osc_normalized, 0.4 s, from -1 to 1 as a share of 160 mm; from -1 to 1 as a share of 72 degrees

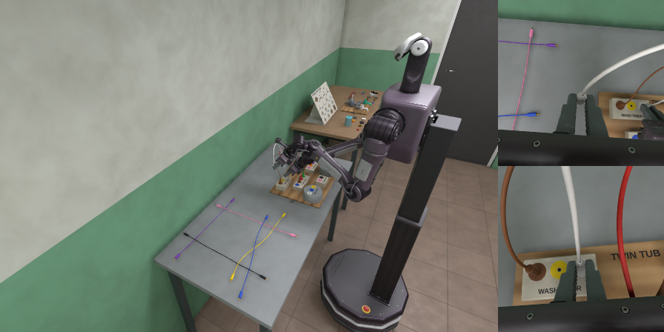R 595 40 80, 62 8 -78, 13 -99 0, 11. L 551 224 261, 57 8 -82, 13 -99 0, 11. Base. Camera -135 1258 1095, 54 -63 -56, -78 -63 -4

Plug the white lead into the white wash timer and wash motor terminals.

[-0.007, -0.001, -0.081, -0.005, 0.008, -0.003, 0.89, -0.003, -0.001, 0.002, 0.000, 0.000, 0.000, 0.89, 0.000, 0.000, 0.000]
